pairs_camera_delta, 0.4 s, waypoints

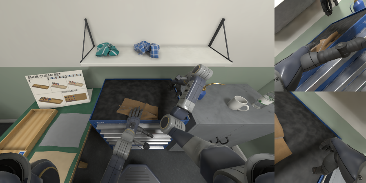R 254 8 656, -10 80 59, -26 -59 77, 70, tips 15 4 124, 21 89 126, 4 89 125, -13 89 122, -27 91 109. L 3 220 634, 13 32 94, -23 93 -29, 96, tips 122 -2 33, 27 -142 99, 4 -153 102, -18 -143 99, -40 -123 85. Base. Head 0 46. Camera 1549, 0 -70 -72

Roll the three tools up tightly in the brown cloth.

R: position x=+0 y=+0 z=+0 thumb thumb_x=+0 thumb_y=+0 thumb_z=+0 index index_x=+0 index_y=+0 index_z=+0 middle middle_x=+0 middle_y=+0 middle_z=+0 ring ring_x=+0 ring_y=+0 ring_z=+0 little little_x=+0 little_y=+1 little_z=+0 | L: position x=+1 y=+6 z=+10 thumb thumb_x=+0 thumb_y=-1 thumb_z=+0 index index_x=+0 index_y=+0 index_z=+0 middle middle_x=+0 middle_y=+0 middle_z=+0 ring ring_x=+0 ring_y=+0 ring_z=+0 little little_x=+0 little_y=+0 little_z=+0 | base forward=+0 left=+0 turn_left=+0.0
